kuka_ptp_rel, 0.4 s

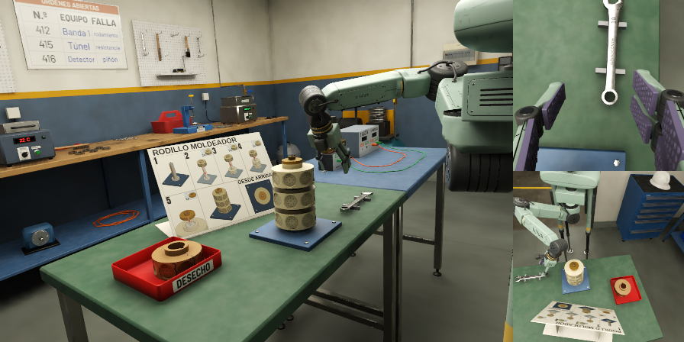R joints 62 116 -85 115 -88 103 125, 678 -120 963, 11 -50 -86, -96 -28 3, 66. Torso joints 621. Base. Camera -29 759 1213, 77 -60 -22, -63 -77 -8

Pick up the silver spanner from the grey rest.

PTP_REL {A1 3.57, A2 -1.49, A3 -11.05, A4 4.47, A5 -16.72, A6 -2.65, A7 2.63}
SET_torso({t1 -1.1})
